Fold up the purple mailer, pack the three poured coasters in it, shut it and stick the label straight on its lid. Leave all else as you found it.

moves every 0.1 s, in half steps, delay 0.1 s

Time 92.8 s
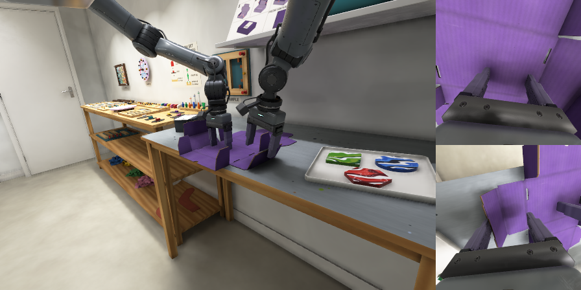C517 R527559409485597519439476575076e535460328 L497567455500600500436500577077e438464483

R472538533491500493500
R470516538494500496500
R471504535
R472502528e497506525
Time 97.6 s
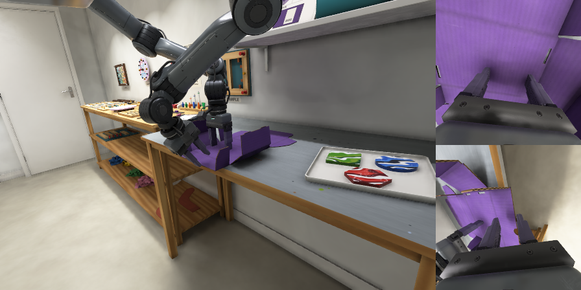C517 R482563416545582536436558449036e521466380 L497567455500600500436500577077e438464483

hold
hold
hold
R499502496
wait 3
R502520499
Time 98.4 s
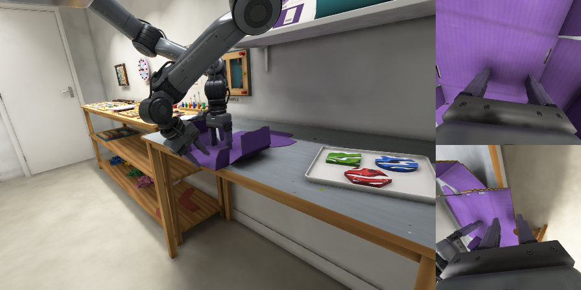C517 R481563416545582536436557449036e521466380 L497567455500600500436500577077e438464483

R505536502
R511530511
R515514511
R514498507
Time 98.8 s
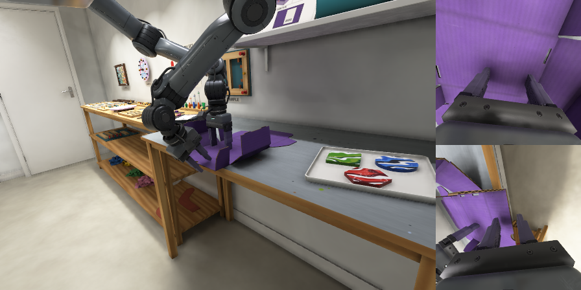C517 R483568417545582536436558449036e518464386 L497567455500600500436500577077e438464483

R508486503
R504474500
R505466502500500500494
R511462506499500503500e522488485
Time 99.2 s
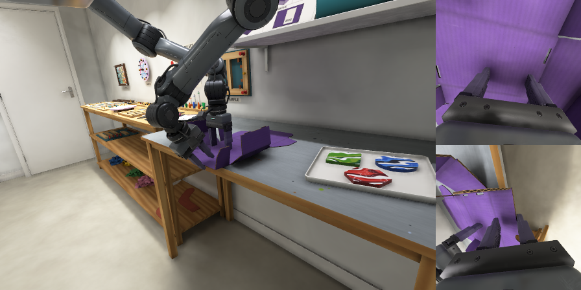C517 R485565419545582536436557448037e522463383 L497567455500600500436500577077e438464483

R517462510496500506500
R521470515488500513500
R524482518483500522494 L495520498
R527496519480502525500
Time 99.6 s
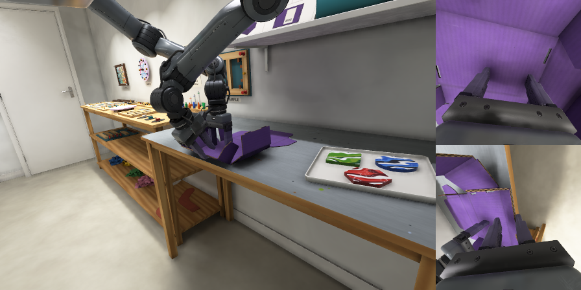C517 R487558420537588530432547444026e529456382 L497567455500600500436500577076e438464483

R524506518477500528494
R519514516476500531500e523466498
R519516514477502528494
R512514508478502526500
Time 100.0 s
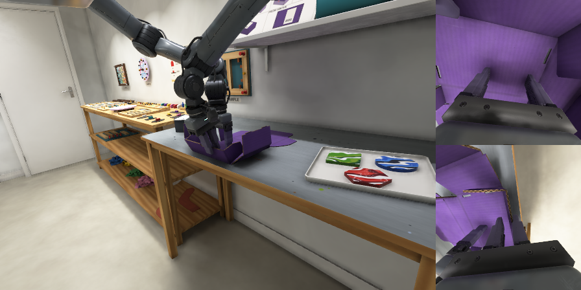C517 R491559424516598513424521438016e534448381 L497567455500600500436500577076e438464483

R511514506482500524494
R508512503488502518500
R502514499493502509497
hold
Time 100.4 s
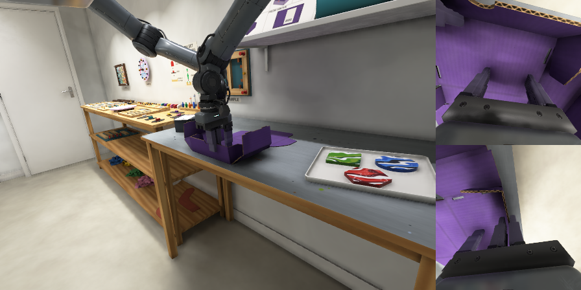C517 R492559425502600502422502437010e535447380 L497567455500600500436500577076e438464483

R501514497498502501497
hold
hold
hold
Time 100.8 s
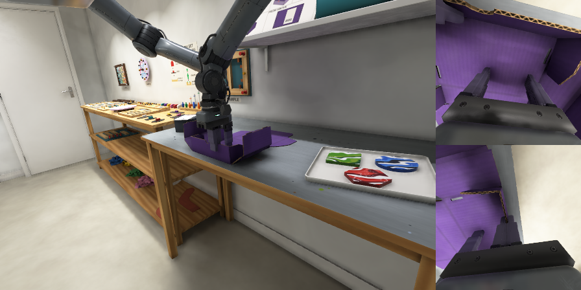C517 R492559425500600500422500437003e535447381 L497567455500600500436500577076e438464483

L497502497500508500500
R499514498 L501486497500518500500
L508474503500540500500
L514472509500560500500e522464513
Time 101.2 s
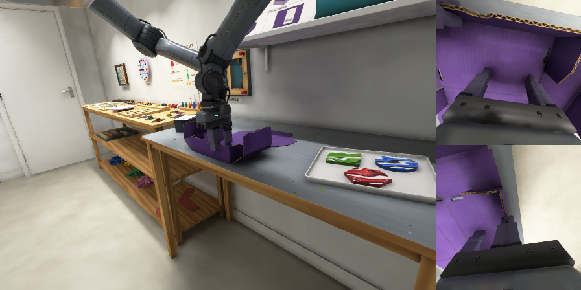C517 R492559425500600501422501437003e535447381 L497566454500600500440500580076e438463484

L517480515500568500500
L518486519500570500500
L517492521500570500500
L518496523500568500500
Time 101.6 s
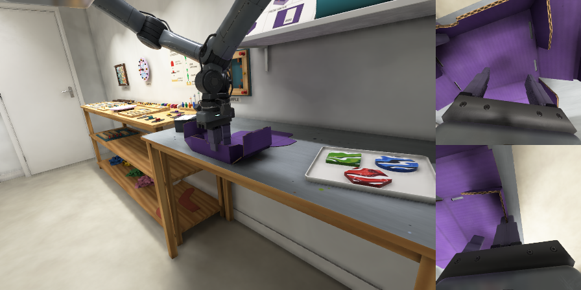C517 R492559425500600501422501437003e535447381 L501562457500600500485500599076e443456485

L518500523500568500500
R499516498 L518500523500570500500
L516500524500570500500e527472492
L517500526500568500500
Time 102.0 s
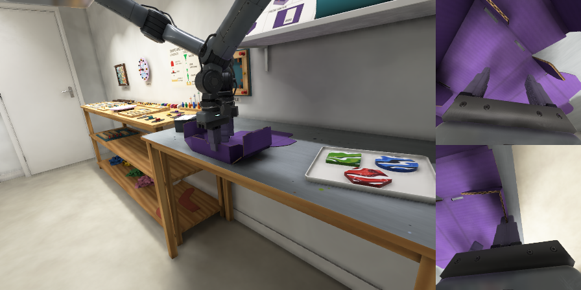C517 R492559425500600500422501437003e535447381 L505561462500600500537500593076e447451485

L515502533500560500500
L510504541500550500500
L489506554500530500500
L470506561
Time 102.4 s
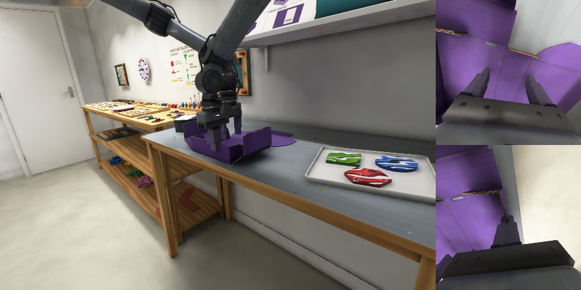C517 R493559425500600500422500437003e535447381 L508561469500600500574500567076e451447483

L465508553
L470506533500500500500
L471504507
L471500488
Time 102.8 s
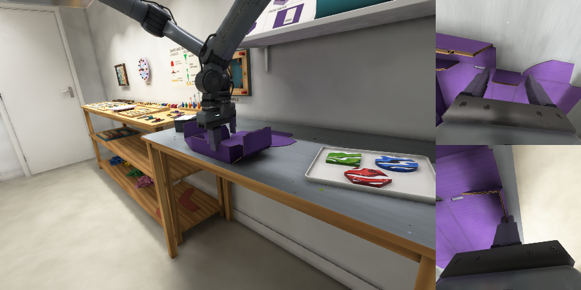C517 R493559425500600500422500437003e535447381 L502563480500600500577500563076e446446490

L481496484
L488490492500500500497
L485486489
L481482486
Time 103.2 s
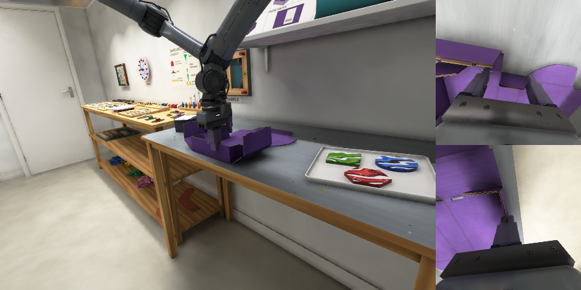C517 R493559425500600500423500437003e535447381 L499561479501600501577499563077e443445494

L479482480e496484512
L474482478
L469484476
L466488473
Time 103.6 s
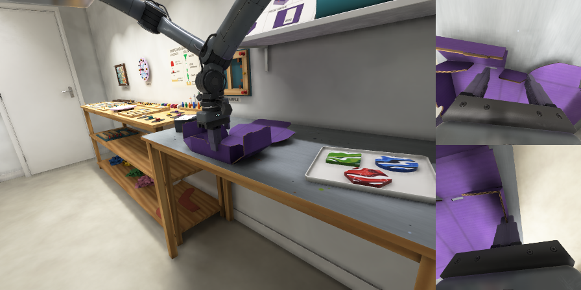C517 R492559425500600500423500436003e535447381 L497556477502600501577498564075e441441498

L465492471
L463496467496500506500
L461500466
L461506466495500509500
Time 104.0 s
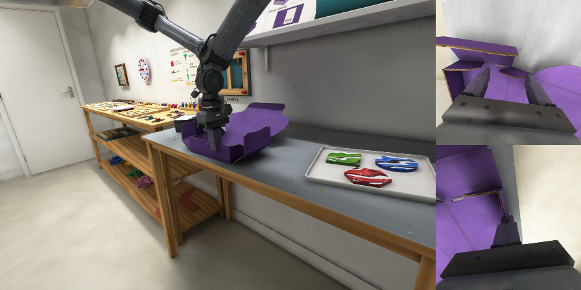C517 R492559425499600500424499435003e535447381 L491552472502600501577498564075e437440501

L460510469491500510500
L460516469489500511500
L464522473
L470526479
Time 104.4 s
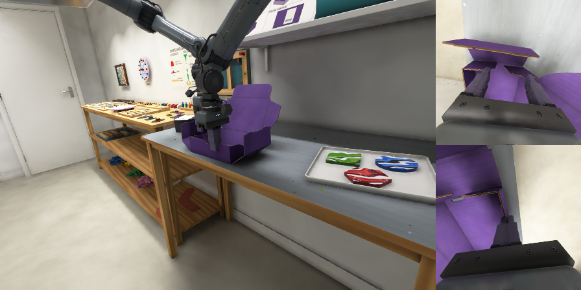C517 R492559425499600500424499435003e535447381 L485551467499600499577502564074e435440502

L480526488497500503500
L490524497501500502500
L496522500499500503503
L496522500497500503503
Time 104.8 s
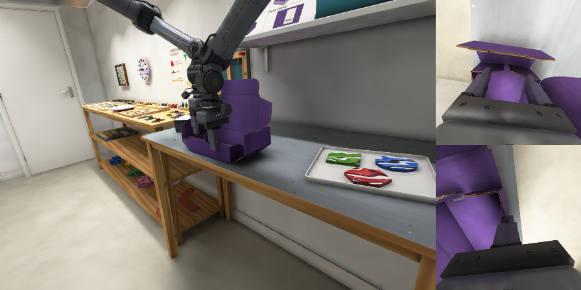C517 R492559425500600500424500435003e535447381 L483553465500600500577500563073e435441502

hold
hold
hold
hold
hold
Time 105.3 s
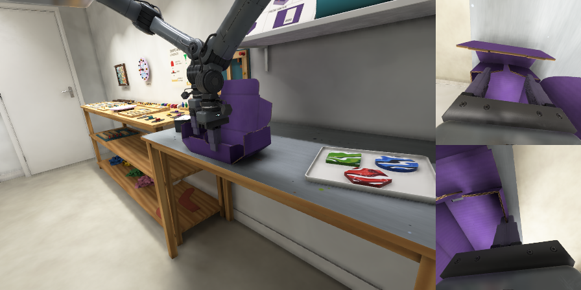C517 R492559425500600500424500435003e535447381 L483553465501600501577499564073e435441502

hold
hold
hold
L493522498495498504500
L490522497495496504500
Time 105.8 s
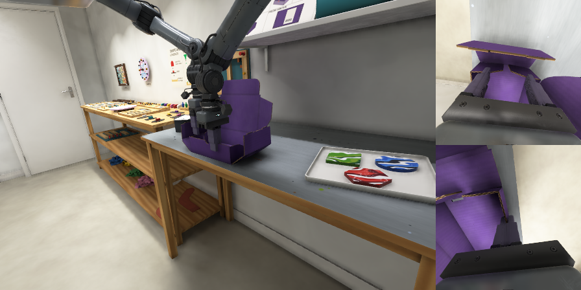C517 R492559425499600500424500435003e535447381 L483553464501600501577499564075e435441503

L488520496496496506500
L488520496496496506500
L490518497496496506500
hold
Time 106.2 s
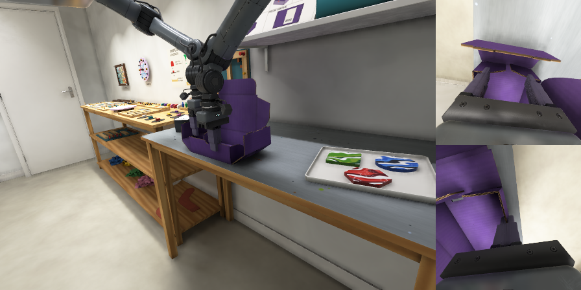C517 R492559425500600500424500436003e535447381 L482553463500600501575499566075e434442502

hold
R500516500499506498527
hold
hold
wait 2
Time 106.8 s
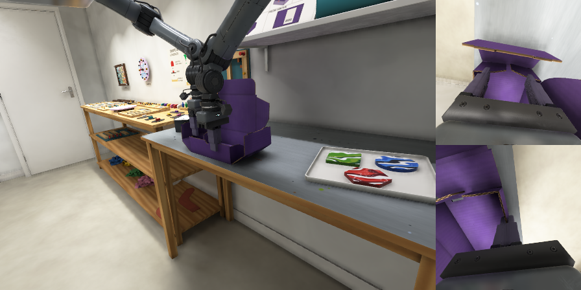C517 R492559425500600500424500436003e535447381 L482553463500600500575500566075e434442502

R499516498
R496512495500502500500
hold
R502494499500500500528
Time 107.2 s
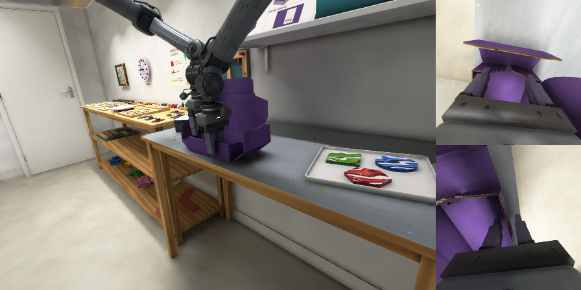C517 R492561425500600500422500437030e534448381 L481553463500600500575500566076e434442502

R501466497
R504434494501504502500e526458490
R515420490503522514500 Le503502497
R524420484506542526500
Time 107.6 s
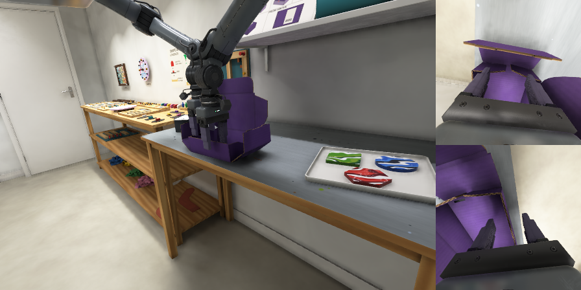C517 R493553424499600501421500438058e537443379 L481553464500600500575500566076e434442502

R540432476509554533500
R550448474511560539500
R562466471512564541500
R570482470512564541500
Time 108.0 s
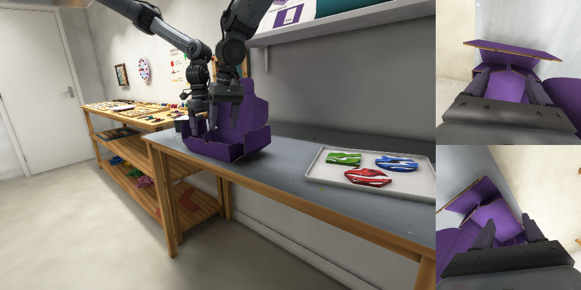C517 R501538420479597511406483471058e548436355 L482553463500600500575500566076e435442502

R574494471512564541500e495494373
R574498471512564541500
R573508471511564539500
R568522471513562538500
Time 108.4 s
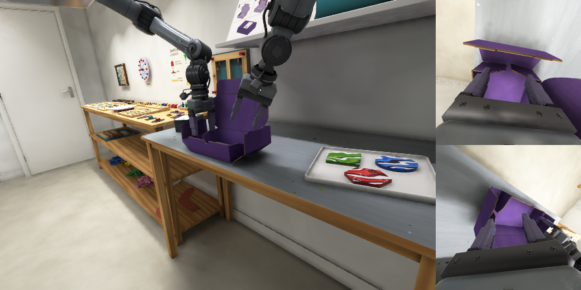C517 R519535413461584538415451519058e546436322 L482553463500600500575500566076e435442502

R554546474512558536500
R542568475510550530500
R530578477507528517500
R518574484502510506500
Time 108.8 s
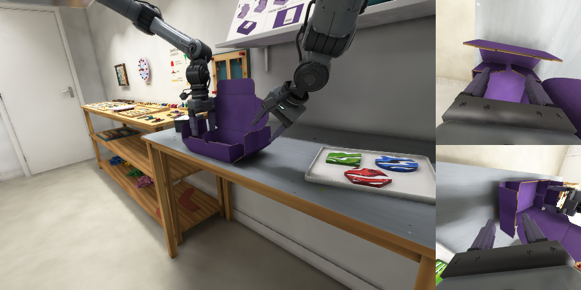C517 R529544408461571558440432542058e541441314 L482553463500600500575500566076e435442502

R485550521e499530535
R450524554
R444506561
R453498549499500498497
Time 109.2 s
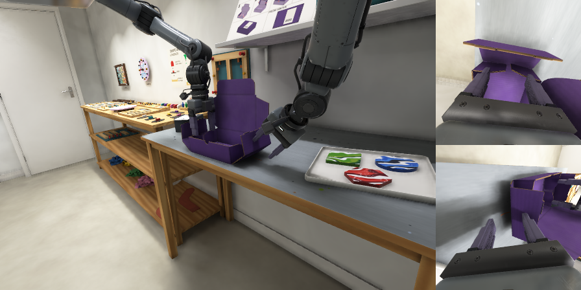C517 R527555411461569561444430544058e540449320 L482553463500600500575500566076e435442502

R462492539497500497500
R466488535493500494500
R469488531493502492500
R472492528490502491500
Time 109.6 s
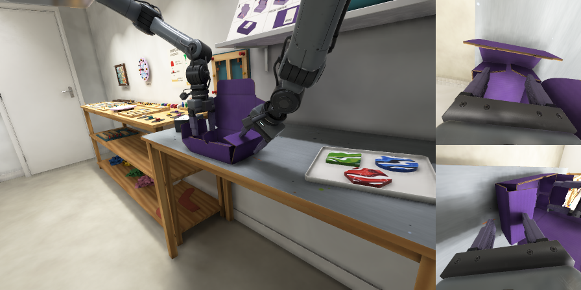C517 R518553421464572559442433546055e540451325 L482553463500600500575500566076e435442502

R478498526485504484500
R483504522482506475497e508498536
R491512514476510460500
R500518511474514446491
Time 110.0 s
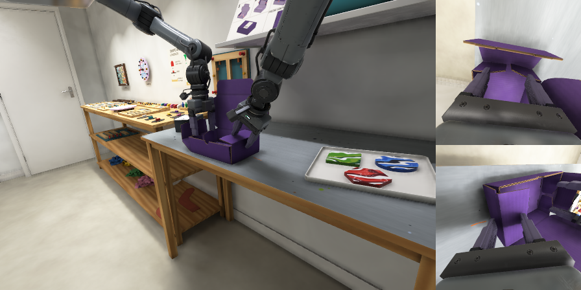C517 R514553426475581552436445554052e541451330 L482553463500600500575500566076e435442502

R507522508481516441500
R513524506488518442495
R514528503497518448500e480534549
R513528506503514454500e482526552
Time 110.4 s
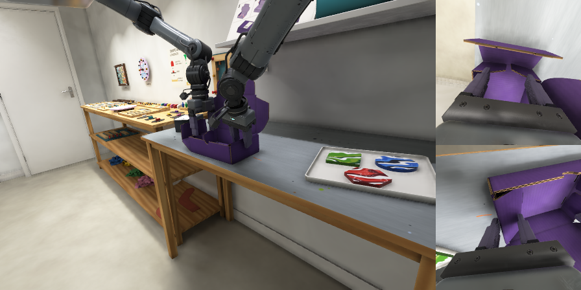C517 R515557428517590540429483568038e539457340 L482553463500600500575500566076e435442502

R512526504509510462500e487516555
R510524503512508471500
R508520503510504481497
R506514504506500489500
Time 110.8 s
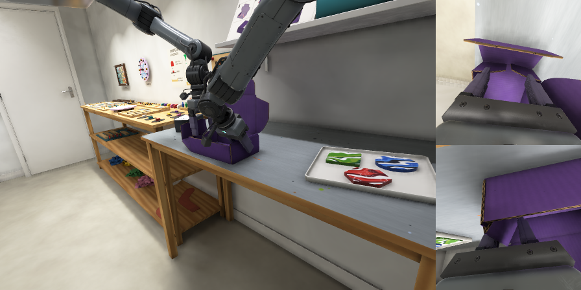C517 R517563429546578542433500574036e536461354 L482553463500600500575501566076e435442502

R503512503
R501516502502500499490
R504518499502500499490
R506516498502500499490
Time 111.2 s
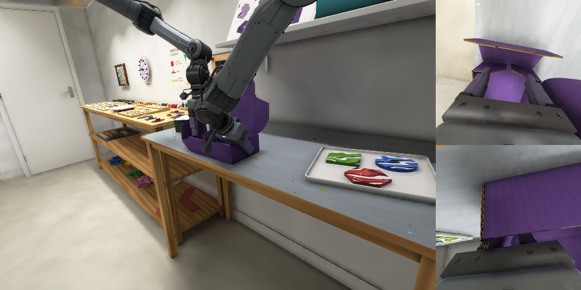C517 R518563429548576543433500574034e535461355 L482553463499600500575501566076e435441502

R509514494502498499490
R512514491503498497490
R513512490503500497490
R513512490503500497490
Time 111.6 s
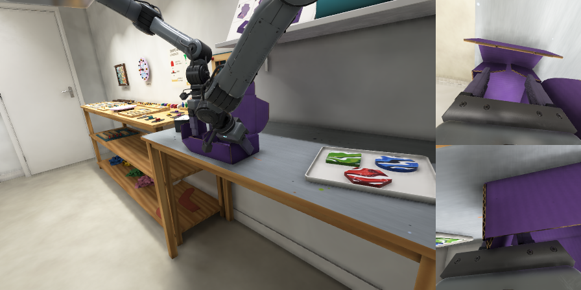C517 R518563429547577543433500574029e536461353 L482553463500600500575501566076e435442502

R512512491502500495490
R512512493502498495490
R510512494504498494490
R509512494504498494490
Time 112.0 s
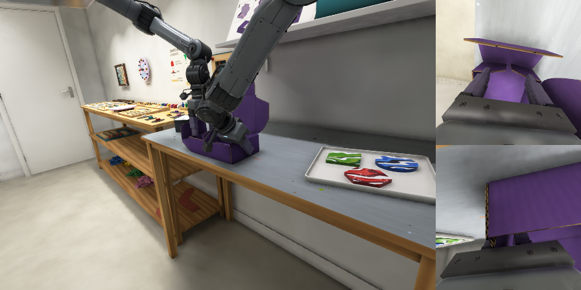C517 R519564428547577543433499574022e536461353 L482553463500600500575501566075e435442502

R507512497502500495490
R507512497502500495490
R506512498502498495491
R504510500502498495492
